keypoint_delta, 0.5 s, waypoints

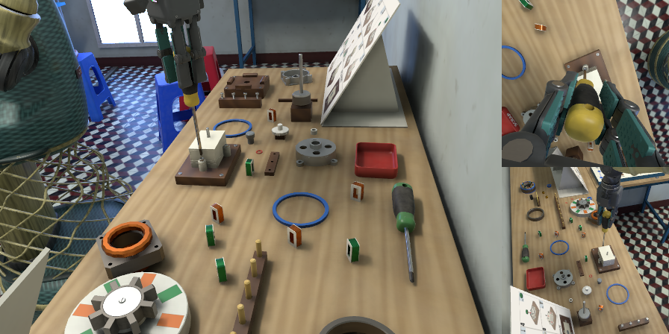R -129 207 683, 2 100 1, -63 0 77, 31. Camera 423, -4 51 86, 100 8 0

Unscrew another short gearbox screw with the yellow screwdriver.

R501499505448500499549500495
